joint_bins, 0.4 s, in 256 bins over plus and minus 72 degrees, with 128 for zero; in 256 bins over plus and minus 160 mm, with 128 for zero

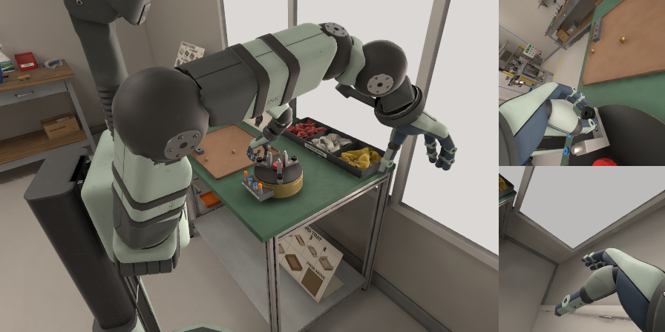R joints 168 24 26 92 45 -35 -29, 524 -250 458, 0 0 -100, 100 0 0, 81, tips 13 -10 103, 18 89 104, 3 89 105, -11 90 102. L joints 120 11 -6 86 42 -57 112, 418 409 111, 0 0 -100, 91 -41 0, 28, tips 12 -19 105, 20 -60 105, 5 -60 105, -8 -34 55. Torso joints 798. Base. Camera 181 -624 762, 16 83 -54, 97 -23 -7

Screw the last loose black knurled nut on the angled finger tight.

128 128 128 128 128 128 128 255 128 128 128 128 128 128 128 128 128 128 128 128 130 124 127 135 126 137 121 51 128 122 128 128 131 128 128 133 128 128 128 128 128 128 128 128
